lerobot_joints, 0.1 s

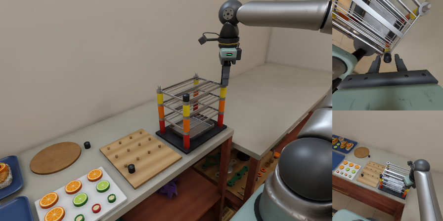R joints 95 56 107 109 -52 93 -20, 395 -216 215, 0 0 -100, 64 -77 0, 40. Torso joints 485. Base. Camera 0 391 471, 69 -55 -47, -65 -76 -5
{"j1.pos": 95.2, "j2.pos": 56.2, "j3.pos": 107.3, "j4.pos": 109.0, "j5.pos": -52.5, "j6.pos": 92.9, "j7.pos": -19.7, "grip.pos": 37, "t1.pos": 485.3, "forward.pos": 0.0, "left.pos": 0.0, "turn_left.pos": 0.0}

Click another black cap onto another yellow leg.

{"j1.pos": 95.2, "j2.pos": 55.3, "j3.pos": 108.2, "j4.pos": 107.5, "j5.pos": -51.4, "j6.pos": 94.0, "j7.pos": -20.4, "grip.pos": 37, "t1.pos": 485.4, "forward.pos": 0.0, "left.pos": -0.1, "turn_left.pos": 0.0}
